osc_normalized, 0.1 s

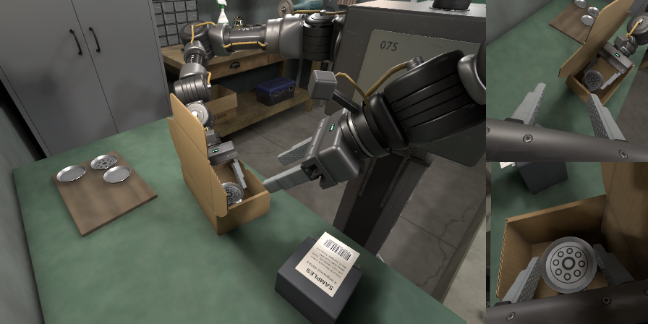R 449 -241 909, 18 72 -67, 97 -25 0, 74. L 503 -53 1119, 25 -67 -70, -94 -35 0, 60. Base. Camera 759 115 1371, -56 -55 -61, -70 71 0

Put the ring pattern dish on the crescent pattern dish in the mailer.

[0.001, -0.002, -0.021, 0.000, 0.000, 0.000, -0.30, 0.000, 0.000, 0.000, 0.000, 0.000, 0.000, -0.10, 0.000, 0.000, 0.000]
